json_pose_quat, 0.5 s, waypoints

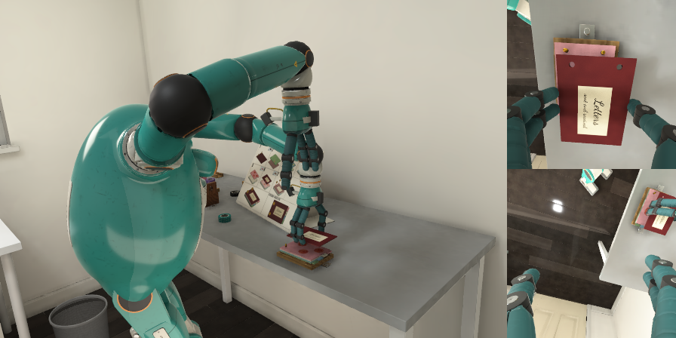R 310 -384 325, 0 0 -100, 68 73 1, 126, tips 0 -75 146, 12 74 147, -12 74 147. L 429 -156 72, -3 -1 -100, 89 46 -3, 83, tips 0 53 145, 12 -48 146, -12 -47 147. Base. Camera 9 -1142 539, 25 94 -24, 96 -27 -6
{"right": {"position": [0.310, -0.384, 0.325], "rotation": [0.002, 0.368, 0.930, 0.003], "gripper": 0.126, "thumb": [0.000, -0.075, 0.146], "index": [0.012, 0.074, 0.147], "middle": [-0.012, 0.074, 0.147]}, "left": {"position": [0.429, -0.156, 0.072], "rotation": [0.012, -0.522, -0.853, 0.012], "gripper": 0.083, "thumb": [0.000, 0.053, 0.145], "index": [0.012, -0.048, 0.146], "middle": [-0.012, -0.047, 0.147]}, "base": [0.000, 0.000, 0.000]}

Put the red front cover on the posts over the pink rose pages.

{"right": {"position": [0.311, -0.384, 0.325]}, "left": {"position": [0.422, -0.159, 0.063], "rotation": [0.012, -0.522, -0.853, 0.013], "gripper": 0.068, "thumb": [0.000, 0.049, 0.145], "index": [0.012, -0.044, 0.147], "middle": [-0.012, -0.044, 0.147]}}
